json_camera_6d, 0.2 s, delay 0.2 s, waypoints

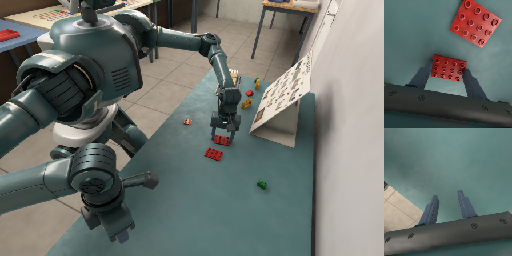R -161 218 468, -5 75 66, 61 54 -57, 39. L 126 44 898, -5 75 66, -98 -17 12, 63. Base. Camera 632, 5 -75 -66
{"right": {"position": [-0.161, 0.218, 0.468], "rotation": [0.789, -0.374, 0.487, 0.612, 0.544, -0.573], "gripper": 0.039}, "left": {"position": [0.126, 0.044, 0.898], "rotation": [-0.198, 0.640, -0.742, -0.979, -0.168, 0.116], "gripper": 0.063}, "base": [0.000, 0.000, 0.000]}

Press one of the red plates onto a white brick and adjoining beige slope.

{"right": {"position": [-0.161, 0.219, 0.468], "rotation": [0.789, -0.376, 0.486, 0.612, 0.549, -0.569], "gripper": 0.039}, "left": {"position": [0.127, 0.015, 0.885], "rotation": [-0.198, 0.633, -0.748, -0.979, -0.171, 0.114], "gripper": 0.055}, "base": [0.000, 0.000, 0.000]}
